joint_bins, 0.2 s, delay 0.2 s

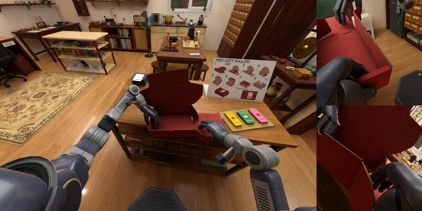R joints 105 27 -97 128 49 -64 -18, 422 -184 898, 32 18 -93, 82 45 36, 50, tips 14 14 124, 21 80 125, 4 79 125, -12 80 121, -27 82 109. L joints 23 54 -48 55 87 -108 -60, 455 107 848, -48 -6 -88, 7 99 -10, 3, tips 19 -49 123, 21 -67 125, 4 -67 123, -13 -67 121, -28 -65 109. Torso joints 530. Base. Camera 110 11 1394, 70 10 -71, 14 -99 0

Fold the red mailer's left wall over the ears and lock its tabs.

80 134 155 115 113 132 148 110 128 128 128 128 128 128 128 128 128 128 128 128 128 128 128 128 128 128 128 128 128 128 0 128 128 128 128 128 128 128 128 128 128 128 128 128 128 128 128 128 128 128
